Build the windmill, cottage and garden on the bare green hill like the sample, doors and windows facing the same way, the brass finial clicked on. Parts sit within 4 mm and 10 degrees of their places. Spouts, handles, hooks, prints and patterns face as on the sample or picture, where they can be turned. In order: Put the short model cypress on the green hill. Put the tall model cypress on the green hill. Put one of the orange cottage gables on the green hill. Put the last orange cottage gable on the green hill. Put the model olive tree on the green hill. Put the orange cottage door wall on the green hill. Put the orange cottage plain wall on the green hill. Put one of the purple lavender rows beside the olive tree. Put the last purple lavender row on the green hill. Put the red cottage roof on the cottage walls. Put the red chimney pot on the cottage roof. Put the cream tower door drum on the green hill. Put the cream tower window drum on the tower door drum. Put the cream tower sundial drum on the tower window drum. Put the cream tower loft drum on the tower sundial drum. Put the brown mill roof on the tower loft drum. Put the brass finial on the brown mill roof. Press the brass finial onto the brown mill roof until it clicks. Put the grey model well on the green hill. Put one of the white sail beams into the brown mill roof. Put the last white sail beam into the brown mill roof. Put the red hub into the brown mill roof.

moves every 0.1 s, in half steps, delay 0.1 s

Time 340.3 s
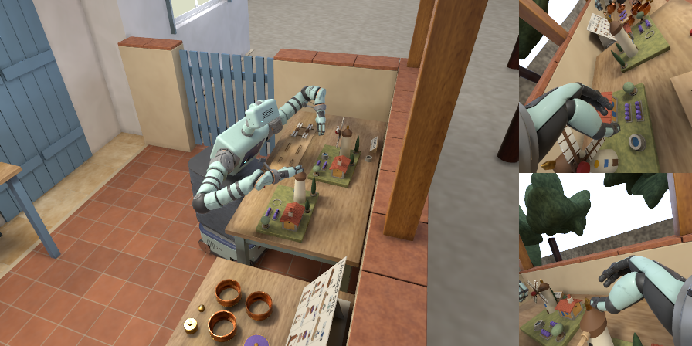C537 R530743577545540580589470465029t513519604i520560605m506560605e424768551 L571757675500600500483500598024t513479604i520443606m505443605e563742765

R505462515460488491500t500494500i500505500m500505500
R507462519461488490500t500498500i500502500m500502500
R510466522461488490500t500493500i500506500m500506500
R513470525460488491500t500498500i500502500m500502500
R514476529461488492500t500493500i500506500m500506500
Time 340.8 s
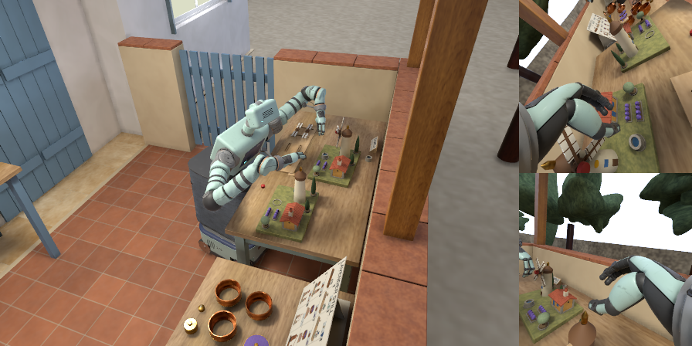C537 R532734581540565565588454491040t513514604i520566606m506566606e437763550 L571757675500600500483500598024t513479604i520443606m505443605e563742765

R515482532463488491500t500498500i500501500m500502500
R515492532461486490500t500493500i500506500m500507500
R517504532458486490500t500498500i500502500m500502500
R517514529457486491500t500494500i500506500m500505500
R514520526458486490500
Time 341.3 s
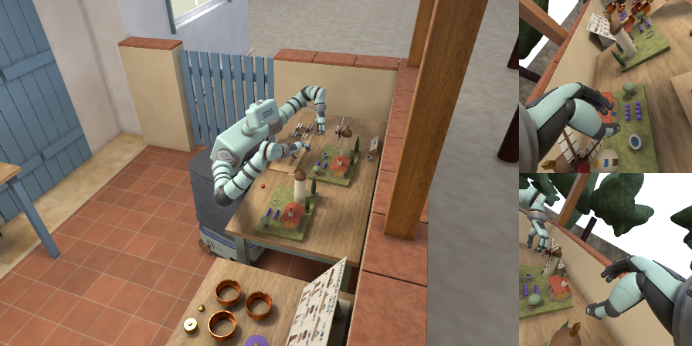C537 R537732589540582541584449521053t512507604i520572606m506573606e450758551 L571757675500600500483500598024t513479604i520443606m505443605e563742765

R514526520467490492500
R512526513480494496500
R506514508491498498500
hold
hold
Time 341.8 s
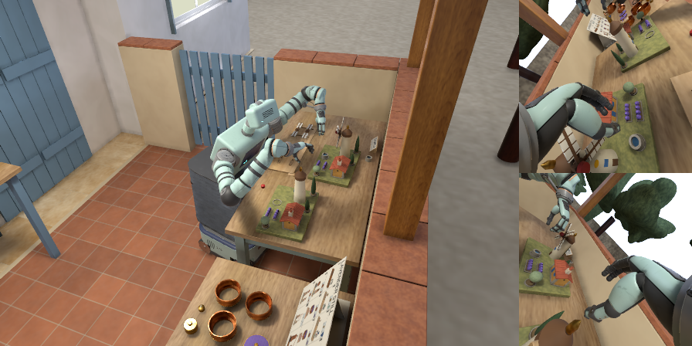C537 R541739593542588522578453541060t512503604i520576606m506575606e455759551 L571757675500600500483500598024t513479604i520443606m505443605e563742765

Rt501500500
Rt514508501i500508498m499504500
Rt536526496i501519495m499514500
Rt546547482i501532486m499531495
Rt533562467i502535479m499546483
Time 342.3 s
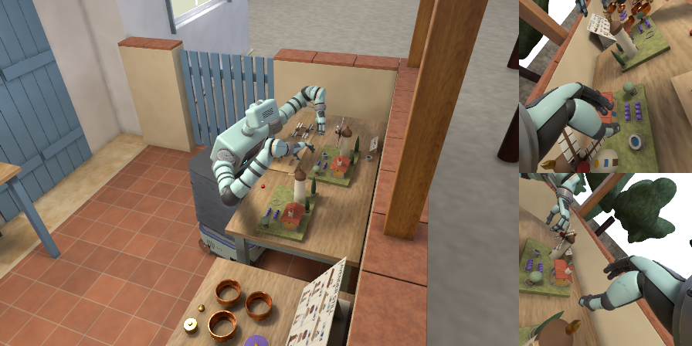C537 R541739593542588522578453541058t536516604i521588603m505584606e455759551 L571757675500600500483500598024t513479604i520443606m505443605e563742765

Rt500564460m499538481
Rt486544472m499518489
Rt489520485i500505495m499508492
Rt492507495i500503497
R497502500t496502500
